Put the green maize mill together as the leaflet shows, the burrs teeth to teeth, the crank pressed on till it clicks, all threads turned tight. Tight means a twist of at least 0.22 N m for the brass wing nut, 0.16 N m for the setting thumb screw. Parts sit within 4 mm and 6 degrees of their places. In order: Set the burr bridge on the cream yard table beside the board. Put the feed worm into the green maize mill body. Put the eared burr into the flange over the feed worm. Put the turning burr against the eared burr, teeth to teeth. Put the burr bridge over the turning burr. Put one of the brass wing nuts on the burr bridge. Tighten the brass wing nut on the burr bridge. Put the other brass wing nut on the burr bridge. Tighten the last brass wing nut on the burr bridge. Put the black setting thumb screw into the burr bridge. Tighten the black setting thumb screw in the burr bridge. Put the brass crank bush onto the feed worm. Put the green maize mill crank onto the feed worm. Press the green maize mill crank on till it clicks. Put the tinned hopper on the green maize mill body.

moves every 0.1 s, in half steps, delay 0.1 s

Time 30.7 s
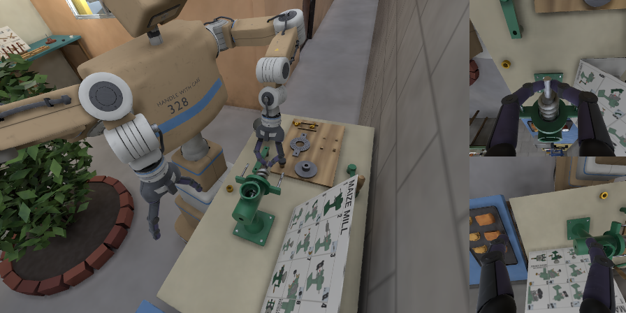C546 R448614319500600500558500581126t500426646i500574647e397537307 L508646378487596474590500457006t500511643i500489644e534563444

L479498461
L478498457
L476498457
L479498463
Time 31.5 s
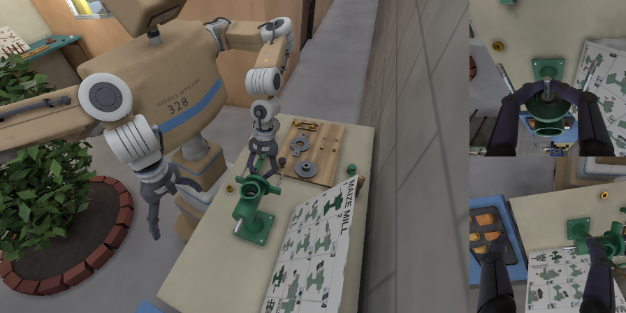C546 R448614319500600500558500581126t500426646i500574647e397537307 L501646363487596475590501457006t500511643i500489644e524564432

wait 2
Lt500483491i500527485
Lt500499500i500501500
Lt500502500i500498500
Lt500503500i500497500
Lt500509500i500491500
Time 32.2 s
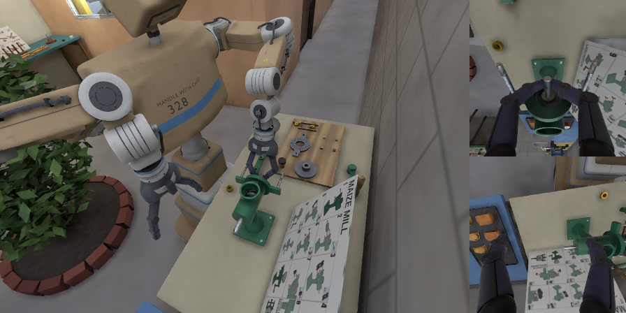C546 R448614319500600500558500581126t500426646i500574647e397537307 L501646363487596474590500457009t500513644i500487645e524564432

Lt500512501i500488501
Lt500509502i500491502
hold
hold
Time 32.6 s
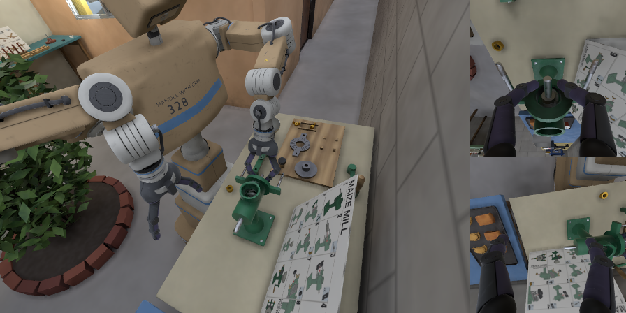C546 R448614319500600500558500581126t500426646i500574647e397537307 L501646363487596474590500457032t500525645i500476646e524564432

hold
L515464529502500499500t500506500i500494500
L531436558505500497500t500518500i500482500
L549444583507500496500t500528500i500471500
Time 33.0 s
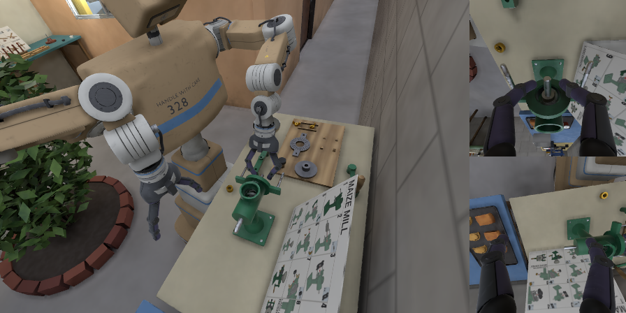C546 R448614318500600500558500581126t500426646i500574647e397537307 L503642366488596475590500457041t500530646i500472647e525563433

L558472594509502496500t500526500i500473500e545470565
L566496598509502496500e544482569
L567508600510502494500i500492499
L566518602512500495500
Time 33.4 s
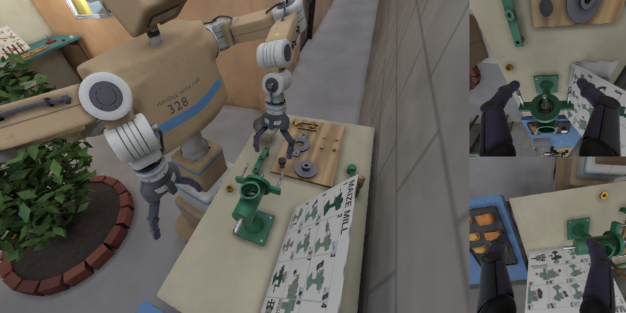C546 R449614319500600500558500581126t500426646i500574647e397537307 L513637382490597479590500456097t500558646i500444647e534556447

L566522598512502495500
L564530595511502497500
L565534593509502496500
L565538593510500494500
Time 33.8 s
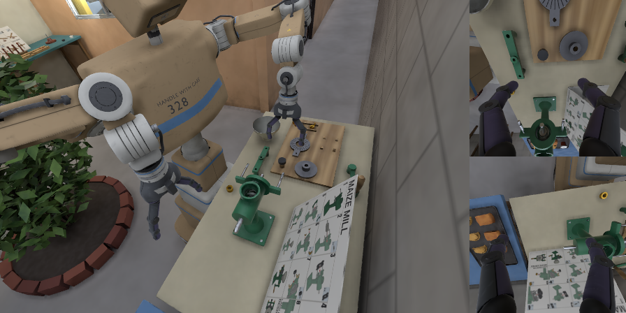C546 R448614319500600500558500581126t500426646i500574647e397537307 L528643404494599487590500455102t500559646i500441647e542557462

L563542591510500494500
L560548588510502494500
L558556585510502494500e508522541
L553562576510500494500
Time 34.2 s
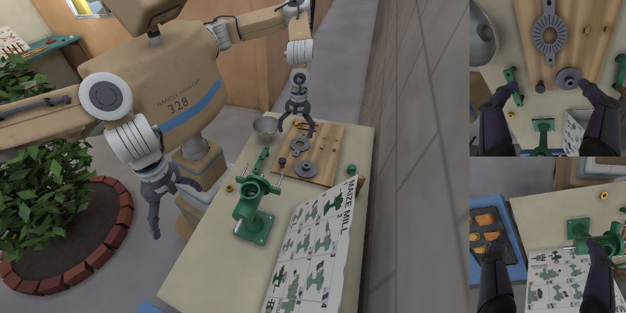C546 R449614319500600500558500581126t500426646i500574647e397537307 L540651420497600492589500455102t500559646i500441646e546561475

L544562563510500494500
L530556543507500496500
L514546524505500497500
L504534509
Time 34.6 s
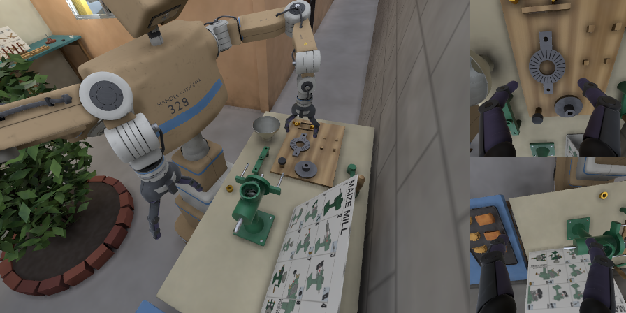C546 R449614319500600500558500581126t500426646i500574647e397538307 L550665433499600499589500454102t500559646i500441646e547567480

L499520502
L498510501
hold
L498500501
